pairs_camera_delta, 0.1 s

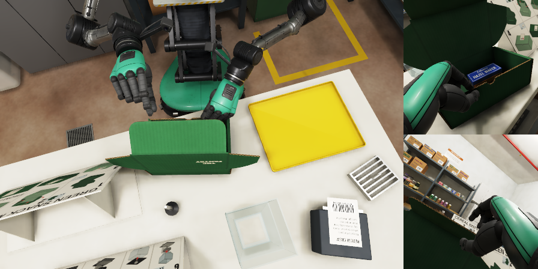R -111 -59 544, 29 93 23, 4 23 -97, 24, tips 15 19 124, 15 74 125, 7 43 74, -10 40 66, -21 39 59. L 11 -52 759, -43 50 75, 19 -77 62, 0, tips 22 -45 122, 16 -58 127, 6 -45 63, -10 -43 56, -22 -42 51. Base. Camera 1635, -8 -33 -94

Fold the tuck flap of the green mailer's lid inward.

R: position x=-50 y=-11 z=+20 rotation rx=+4.8 ry=+6.9 rz=-7.6 grip=+1 thumb thumb_x=+0 thumb_y=+0 thumb_z=+0 index index_x=+0 index_y=+0 index_z=+1 middle middle_x=+0 middle_y=+0 middle_z=-1 ring ring_x=+0 ring_y=+0 ring_z=+0 little little_x=+0 little_y=+0 little_z=+0 | L: position x=+0 y=-4 z=-14 rotation rx=+0.2 ry=+0.2 rz=-0.1 thumb thumb_x=-1 thumb_y=+2 thumb_z=+0 index index_x=+0 index_y=-1 index_z=+0 middle middle_x=+0 middle_y=+1 middle_z=+0 ring ring_x=+0 ring_y=+1 ring_z=+0 little little_x=+1 little_y=+1 little_z=+1 | base forward=+0 left=+0 turn_left=+0.0
